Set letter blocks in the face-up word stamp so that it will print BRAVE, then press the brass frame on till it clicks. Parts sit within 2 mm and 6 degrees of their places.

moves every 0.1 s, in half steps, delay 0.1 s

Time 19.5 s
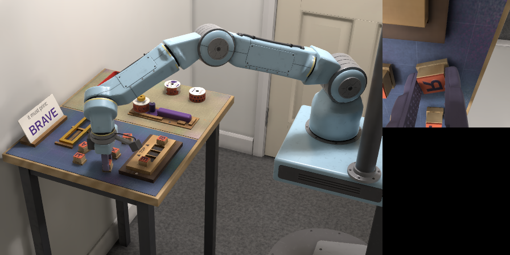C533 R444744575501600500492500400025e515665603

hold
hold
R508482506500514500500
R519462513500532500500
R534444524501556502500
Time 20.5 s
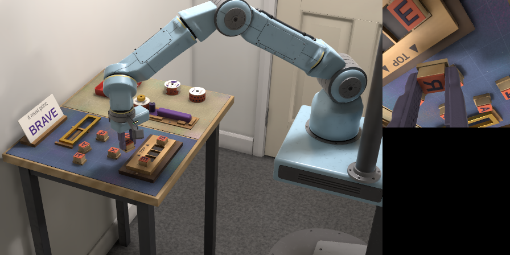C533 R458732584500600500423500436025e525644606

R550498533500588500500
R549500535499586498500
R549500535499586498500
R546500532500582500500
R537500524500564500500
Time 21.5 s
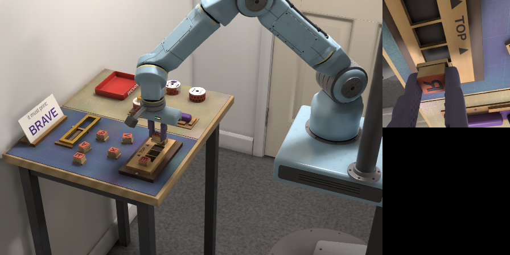C533 R476732596500600500408500540025e538629603

R499512498
R499526498502500499500
R499528498
R500522500
R500518500
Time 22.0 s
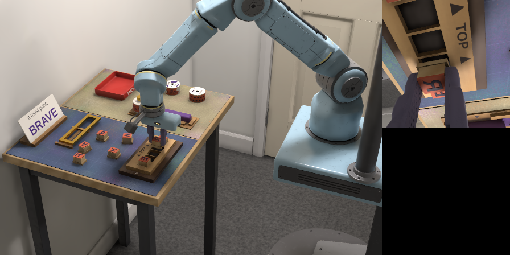C533 R476736596500600501408500540025e536631602

R500516500
R500510500
R500506500
hold
hold
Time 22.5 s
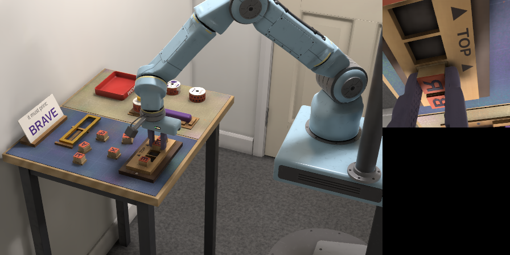C533 R476740596500600501408500540025e535633602

hold
R500500500500502500513
hold
R500500500500500500500
hold
hold
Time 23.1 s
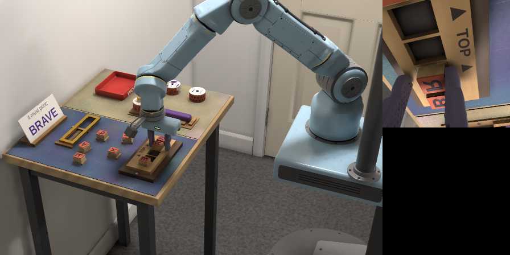C533 R476740596500600501409500540038e535633602

hold
R498492501
R493478504
R484468509500496500500
R476464515500490500500
R463472524500482500500
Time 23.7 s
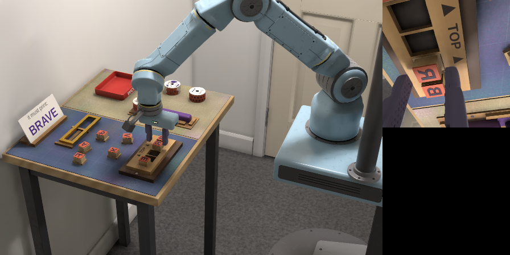C533 R473735598500600501408500538038e536632603

R444488536500474500500
R430504545500468500500
R427514547500466500500
R436520539500470500500
R452522531498478501500
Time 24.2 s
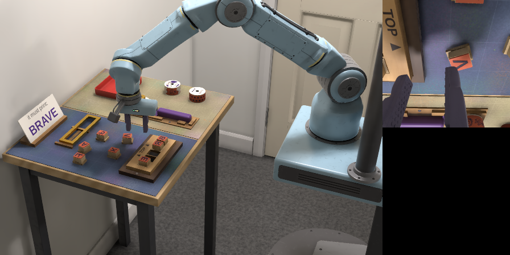C533 R457734608500600501401500513038e528639611

R472516516498486501500
R490508506
hold
hold
hold
R500510500
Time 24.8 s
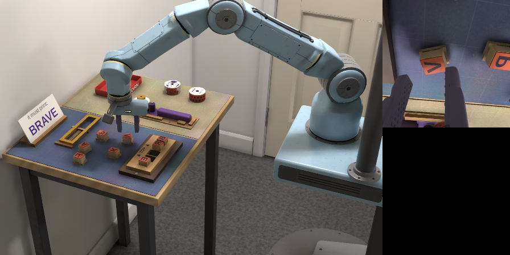C533 R452737611500600500400500504038e523646615

R500520500
R500526500
R502526499
R502520499
R500512500500500500478
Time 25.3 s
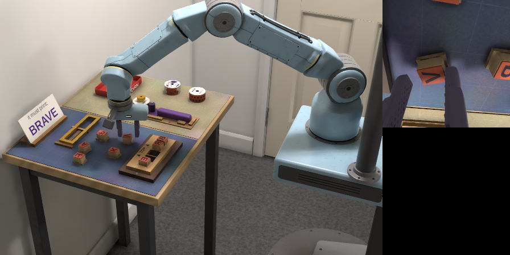C533 R452741611500600500400500504038e521648614

R500506500
R500504500
R500502500
hold
hold
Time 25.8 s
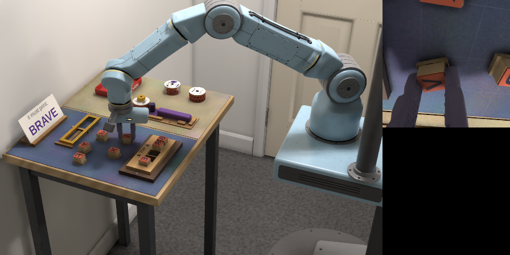C533 R452743611500600500400500504025e521649614

hold
hold
R503484495501486502500
R508464488501468502500
R516446478500444500500
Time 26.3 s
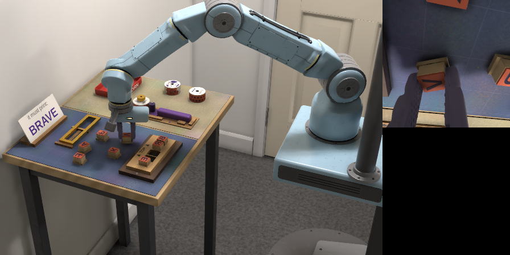C533 R453740609499600500400499493025e522646614

R522446473502428499500
R525464471502420499500
R525486468502418499500e512480516
R525500471500418500500e507488518
R525498468500416500500e509488513
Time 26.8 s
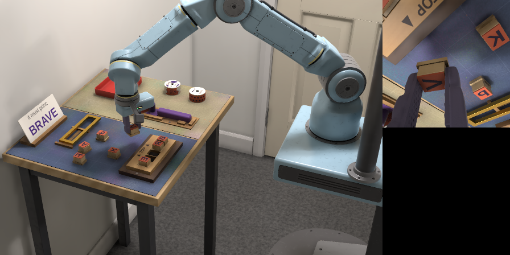C533 R459732602500600500432500427025e527639618

R525498468500418500500
R523500469500418500500
R525502471500418500500
R526500469502418499500
R525500468502418499500
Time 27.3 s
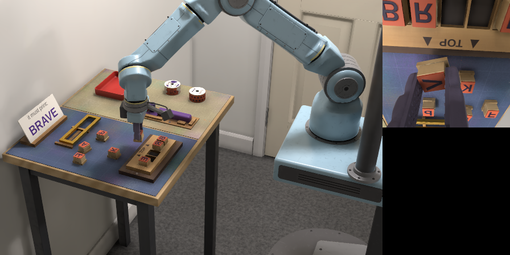C533 R466732593500600500502500400025e529637620

R525500468500416500500
R526500469500416500500
R525500471500416500500
R525500468500416500500
R522500470500424500500
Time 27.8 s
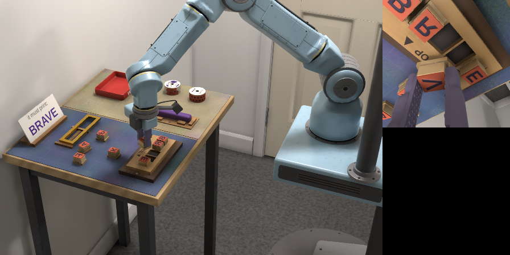C533 R472732586500600500568500426025e529636622

R519500479500438500500
R514500485500456500500
R506500492500478500500
hold
hold
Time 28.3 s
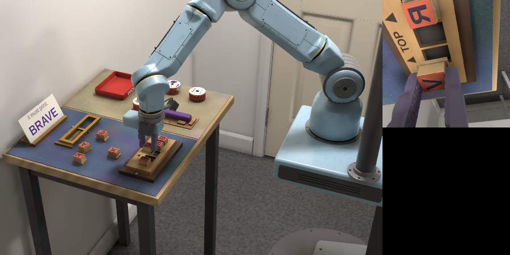C533 R476732581500600500592500461025e530636622

hold
R501512502
R501524502499500498500
R500526500
R500522500
R500518500
